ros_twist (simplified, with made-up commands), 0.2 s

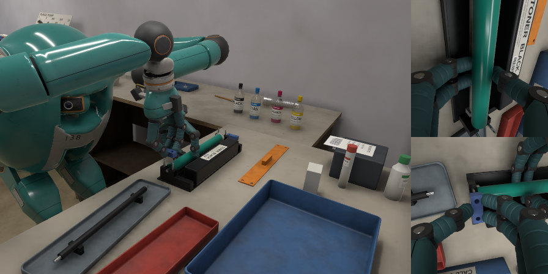R 529 -79 89, 0 18 -98, 1 98 18, 8, tips 0 -15 144, 12 10 146, -12 10 146. L 526 13 32, 60 1 -80, 80 -1 60, 17, tips 0 20 146, 12 -14 145, -12 -14 145. Camera 910 -567 379, -47 79 -39, 85 52 5

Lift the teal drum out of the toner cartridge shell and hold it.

right_twist: {linear: {x: 0.021, y: -0.008, z: 0.002}, angular: {x: 0.00, y: 0.00, z: 0.00}}
right_gripper: {position: 0.000}
right_thumb: {thumb_x: 0.000, thumb_y: -0.022, thumb_z: 0.016}
right_index: {index_x: 0.000, index_y: 0.020, index_z: 0.012}
right_middle: {middle_x: 0.000, middle_y: 0.020, middle_z: 0.015}
left_twist: {linear: {x: 0.000, y: 0.000, z: 0.000}, angular: {x: 0.00, y: 0.00, z: 0.00}}
left_gripper: {position: 0.002}
left_thumb: {thumb_x: 0.000, thumb_y: 0.015, thumb_z: 0.010}
left_index: {index_x: 0.000, index_y: -0.005, index_z: 0.005}
left_middle: {middle_x: 0.000, middle_y: -0.005, middle_z: 0.005}
